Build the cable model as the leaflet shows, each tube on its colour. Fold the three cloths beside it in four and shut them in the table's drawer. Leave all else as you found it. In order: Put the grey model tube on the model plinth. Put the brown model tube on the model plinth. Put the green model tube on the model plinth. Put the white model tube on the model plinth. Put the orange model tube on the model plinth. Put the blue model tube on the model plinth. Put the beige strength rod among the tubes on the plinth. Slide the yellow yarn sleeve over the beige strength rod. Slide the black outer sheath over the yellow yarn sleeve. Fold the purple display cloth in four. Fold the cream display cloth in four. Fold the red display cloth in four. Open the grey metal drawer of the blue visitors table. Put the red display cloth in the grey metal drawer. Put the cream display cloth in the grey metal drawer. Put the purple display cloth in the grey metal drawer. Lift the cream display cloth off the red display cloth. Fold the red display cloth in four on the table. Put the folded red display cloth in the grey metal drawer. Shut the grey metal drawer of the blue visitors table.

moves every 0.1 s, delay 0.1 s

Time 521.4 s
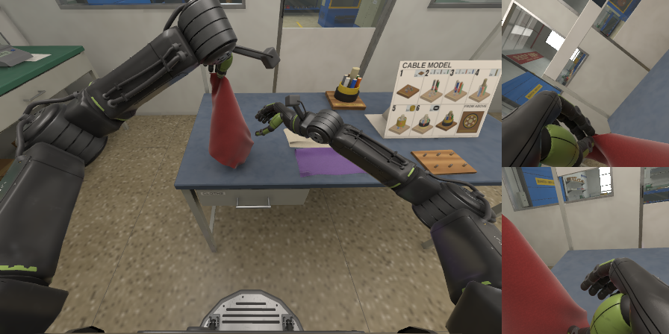C548 R507587375425563521508478597052t514514624i521580625m504581626r488581621l473582609e598582292 L482547374478585547485545412000t515456622i521443625m504443625r487448621l473446609e421550311 E500548

hold
hold
hold
hold
hold
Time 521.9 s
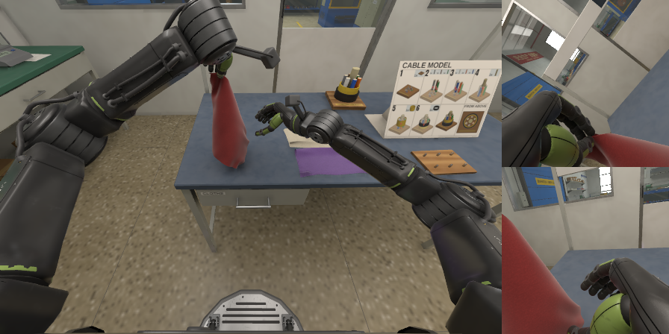C548 R507587375425563521508478597052t514514624i521580625m504581626r488581621l473582609e598582292 L482547374478585547485545412000t515456622i521443625m504443625r487448621l473446609e421550311 E500548

hold
hold
hold
hold
hold
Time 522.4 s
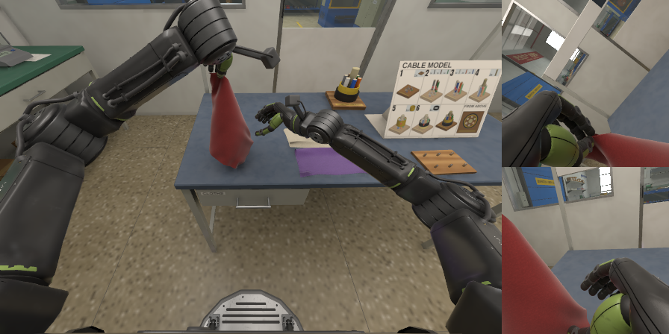C548 R507587375425563521508478597052t514514624i521580625m504581626r488581621l473582609e598582292 L482547374478585547485545412000t515456622i521443625m504443625r487448621l473446609e421550311 E500548

hold
hold
hold
hold
hold
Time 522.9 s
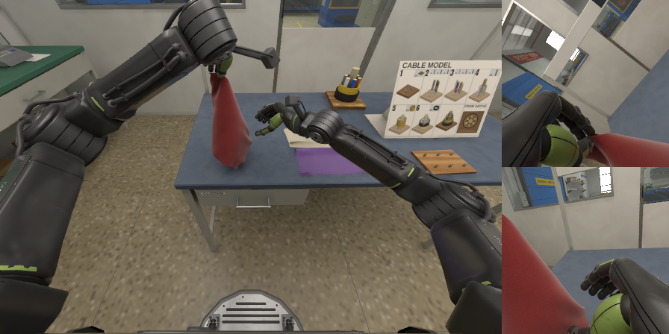C548 R507587375425563521508478597052t514514624i521580625m504581626r488581621l473582609e598582292 L482547374478585547485545412000t515456622i521443625m504443625r487448621l473446609e421550311 E500548

hold
hold
hold
hold
hold
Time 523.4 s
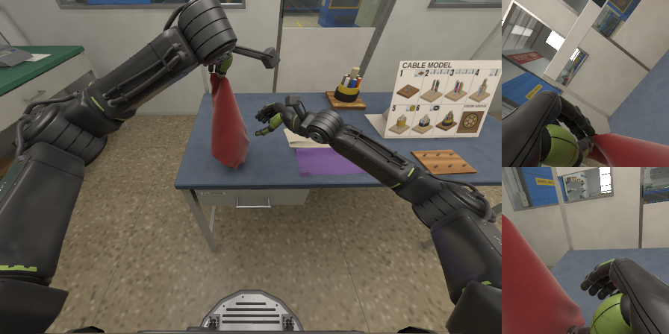C548 R507587375425563521508478597052t514514624i521580625m504581626r488581621l473582609e598582292 L482547374478585547485545412000t515456622i521443625m504443625r487448621l473446609e421550311 E500548

hold
hold
hold
hold
hold
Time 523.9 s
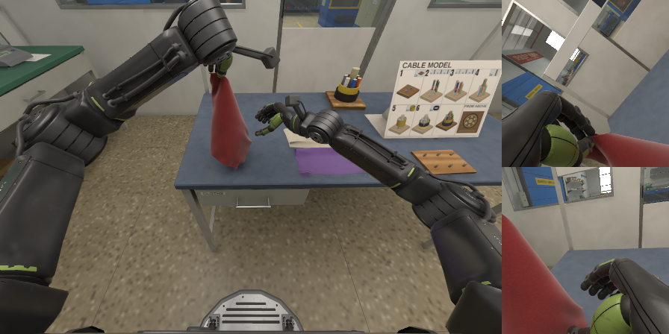C548 R507587375425563521508478597052t514514624i521580625m504581626r488581621l473582609e598582292 L482547374478585547485545412000t515456622i521443625m504443625r487448621l473446609e421550311 E500548

hold
hold
hold
hold
hold
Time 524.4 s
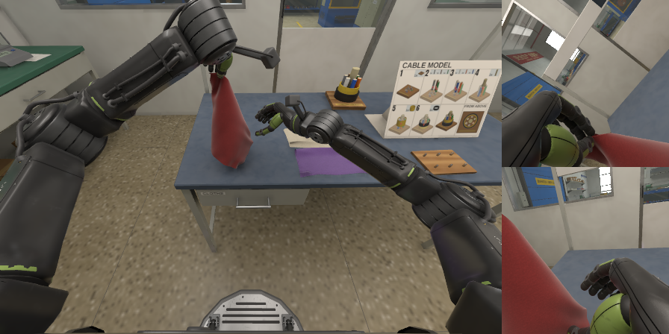C548 R507587375425563521508478597052t514514624i521580625m504581626r488581621l473582609e598582292 L482547374478585547485545412000t515456622i521443625m504443625r487448621l473446609e421550311 E500548

hold
R500499498 L500498499500502500500
L499498499500504500500
R501499499 L498498499500507500500
R502499499t501499500i500501500l500501500 L498497499500509500500
R502499499 L499496498500510499500
